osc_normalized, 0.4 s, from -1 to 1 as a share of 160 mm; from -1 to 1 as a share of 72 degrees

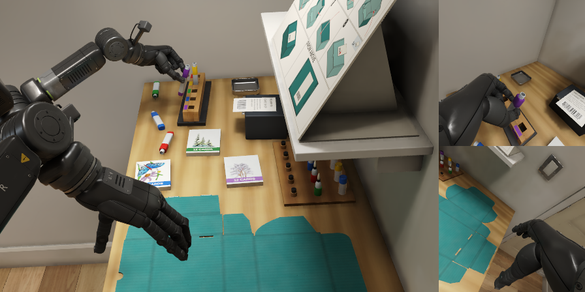R 407 -200 262, 0 0 -100, 100 0 0, 96, tips 15 -12 123, 21 106 124, 4 106 125, -13 107 122, -28 104 102. L 434 625 129, 65 -18 -74, -33 -94 -6, 6, tips 15 -32 124, 15 -62 125, 6 -44 67, -10 -41 59, -21 -41 53. Base. Camera 527 -805 807, 0 84 -54, 100 -3 -5

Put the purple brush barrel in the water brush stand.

[0.000, 0.000, 0.000, 0.000, 0.000, 0.000, -1.00, 0.000, 0.000, 0.000, 0.000, 0.000, 0.000, 0.000, 0.000, 0.000, 0.000, 0.000, 0.000, 0.000, 0.000, 0.000, 0.048, -0.142, -0.016, -0.060, -0.154, 0.135, 1.00, 0.000, 0.000, 0.000, 0.000, 0.000, 0.000, 0.000, 0.000, 0.000, 0.000, 0.000, 0.000, 0.000, 0.000, 0.000, 0.000, 0.000, 0.000]
